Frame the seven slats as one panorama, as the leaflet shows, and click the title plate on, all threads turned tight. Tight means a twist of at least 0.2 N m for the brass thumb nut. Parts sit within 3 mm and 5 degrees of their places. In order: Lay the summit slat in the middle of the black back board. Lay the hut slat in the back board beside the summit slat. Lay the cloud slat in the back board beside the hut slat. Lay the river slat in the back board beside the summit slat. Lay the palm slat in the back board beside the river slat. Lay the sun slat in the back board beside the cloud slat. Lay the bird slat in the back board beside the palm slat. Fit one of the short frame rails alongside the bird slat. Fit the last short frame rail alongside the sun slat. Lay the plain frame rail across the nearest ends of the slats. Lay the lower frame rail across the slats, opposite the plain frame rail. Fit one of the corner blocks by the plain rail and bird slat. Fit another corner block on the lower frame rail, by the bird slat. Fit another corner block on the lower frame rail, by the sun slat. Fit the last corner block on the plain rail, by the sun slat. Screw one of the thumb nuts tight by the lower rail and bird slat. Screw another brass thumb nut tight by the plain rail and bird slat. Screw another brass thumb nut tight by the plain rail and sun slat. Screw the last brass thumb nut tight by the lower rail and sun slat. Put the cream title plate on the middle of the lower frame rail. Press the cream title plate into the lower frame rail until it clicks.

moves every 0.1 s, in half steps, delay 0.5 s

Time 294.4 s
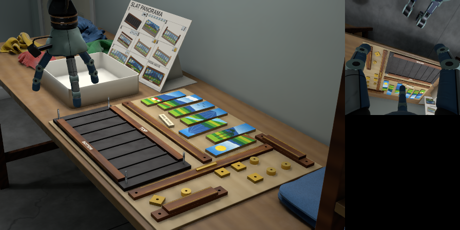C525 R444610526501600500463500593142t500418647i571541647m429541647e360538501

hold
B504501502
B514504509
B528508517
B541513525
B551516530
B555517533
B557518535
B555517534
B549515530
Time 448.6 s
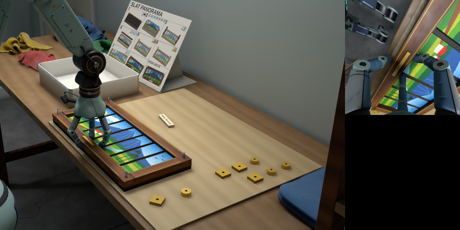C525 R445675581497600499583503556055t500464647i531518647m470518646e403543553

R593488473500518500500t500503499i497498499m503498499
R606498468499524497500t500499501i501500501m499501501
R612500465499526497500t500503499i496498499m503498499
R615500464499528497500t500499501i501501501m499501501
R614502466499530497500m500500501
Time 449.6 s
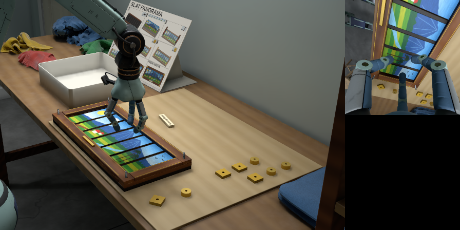C525 R477658571498600500594502534044t500470646i526515646m474515646e410545550

R613502467499528497500
R611502467499526497500
R604508468499522497500
R589518471499516497500
R562542481499510497500
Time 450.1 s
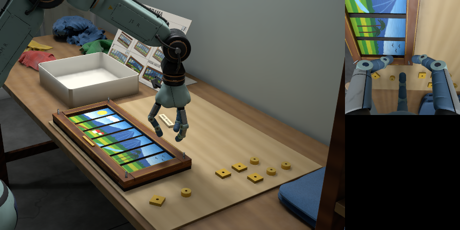C525 R508658562499600501600501505047t500468647i527516647m473516647e431557550

R533562491
R512562499501502498500
R502550501
R499530502
hold
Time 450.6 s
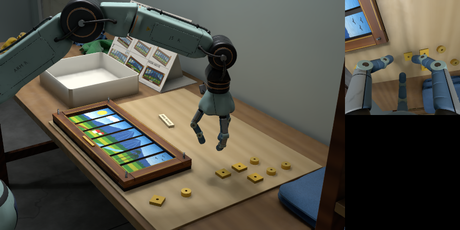C525 R536659553500600500598500483047t500469647i527516647m473516647e451577546

hold
hold
hold
R501498494
R501498489
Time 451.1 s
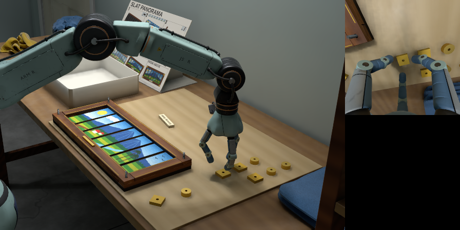C525 R540673551500600500598500480047t500469647i527516647m473516647e457585546

hold
R499500497
hold
hold
hold
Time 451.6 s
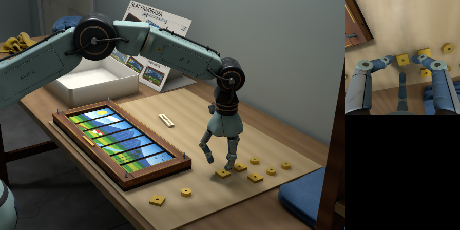C525 R540673551501600500598499480047t500469647i527516647m473516647e457585546

R500514500498498499500
R500528500
R500534500
R500532500
R499524502
R499516502
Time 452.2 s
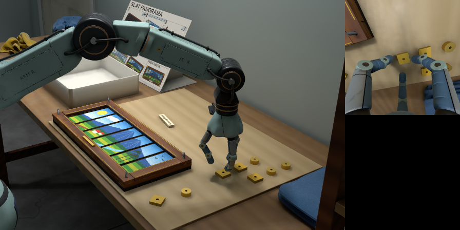C525 R540673550501600500598499481047t500469647i527516647m473516647e457584545

R500508500
hold
hold
hold
Rt500500499m500500499
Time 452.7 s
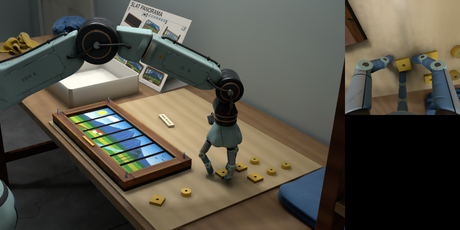C525 R540681550501600500598499481047t500469647i527516647m473516647e458587546

hold
Ri501500499
Ri501500500
R498504499499500502500t500504500i497498500m503498500
Rm503498501
hold
Rt500504500i497498500m503498500
Ri496498500m504498500
Rt500504500m504497500
Rt500504500i496498500
R500504500t500501500i499499500m502499500
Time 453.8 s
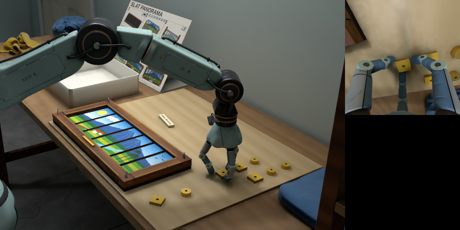C525 R540681550501600500598499481042t500472646i526515646m475515646e458587546

Rt500503499i494497498m506496498
Rt500505497i492495496m509495496
Ri492496497
Rt500507498i492495497m509495497
Rm508495497
hold
Rt500506498
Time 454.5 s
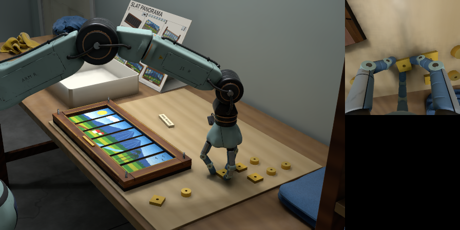C525 R540681550501600499598499481036t500475646i523513646m477513647e458587546

R500502500
R500498500
R500494500
R500486500
R500478500
R500460500
R500442500
R496422500
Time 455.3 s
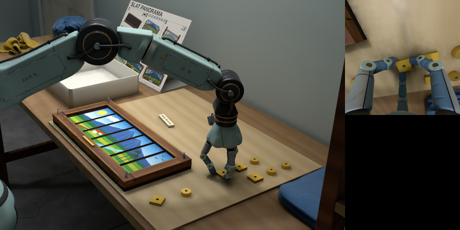C525 R540681550501600499598499481034t500476646i522513646m478513646e458588546

R485414504
R457434511
R429466519
R408486525
R401496526501500503500
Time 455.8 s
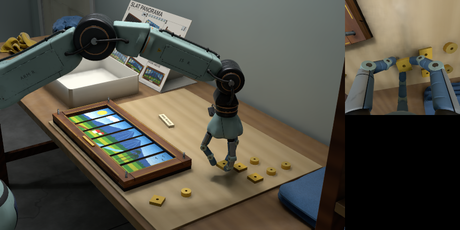C525 R540672550501600500598499481034t500476646i522513646m478513646e456584545

R417500520
R442500515
R472500509
R492500503
hold
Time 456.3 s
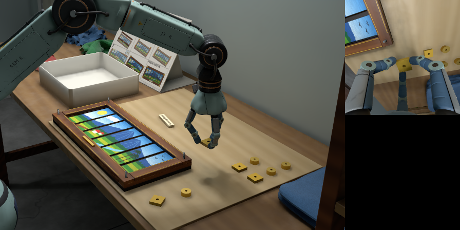C525 R526658554501600500598499481034t500476646i522513646m478513646e443567547

hold
hold
R499516506502500501500
R498534513
R498538508
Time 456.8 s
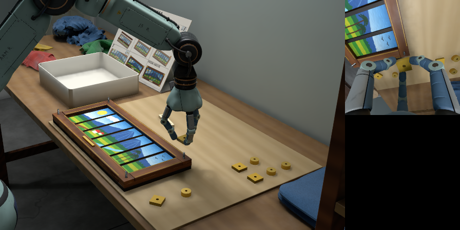C525 R513658557500600500598500481034t500476646i522513646m478513646e434559549

R498534504
R500524500
R500514500t500507498i493495498m507494498
R500506500
hold
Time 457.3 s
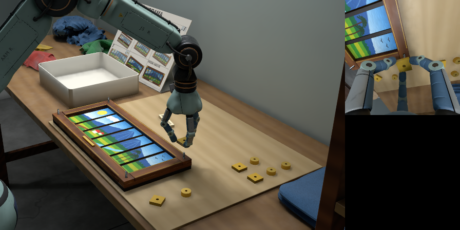C525 R513662559500600501598500481034t500476646i522513646m478513646e435560549

hold
hold
hold
R501502498
R501506498
